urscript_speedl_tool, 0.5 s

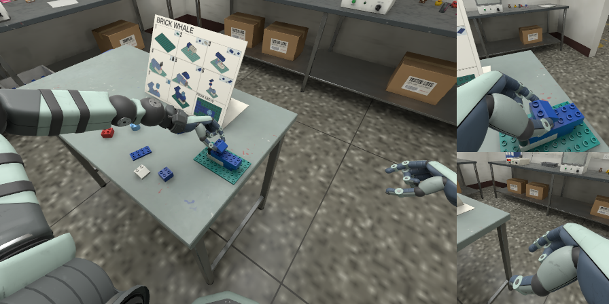R 348 380 245, -64 70 31, 43 0 90, 28, tips 12 11 104, 13 67 106, 5 37 62, -8 34 55. L -30 447 418, 58 71 -40, -55 -1 -83, 16, tips 13 -19 104, 13 -59 105, 5 -36 56, -8 -34 51. Base. Camera 1332, 0 76 65, 100 0 0

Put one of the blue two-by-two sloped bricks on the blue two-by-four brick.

speedl(in_tool([0.001, -0.001, 0.000, 0.00, 0.00, 0.00]), a=5) # right
rq_move(166) # right
set_thumb([0.000, 0.000, 0.000]) # right
set_index([0.000, 0.000, 0.000]) # right
set_middle([0.000, 0.000, 0.000]) # right
set_ring([0.000, 0.000, 0.000]) # right
speedl(in_tool([-0.007, 0.000, 0.010, -0.04, 0.00, 0.04]), a=5) # left
rq_move(249) # left
set_thumb([0.000, 0.000, 0.000]) # left
set_index([0.000, 0.000, 0.000]) # left
set_middle([0.000, 0.000, 0.000]) # left
set_ring([0.000, 0.000, 0.000]) # left
set_base([0.000, 0.000, 0.000])
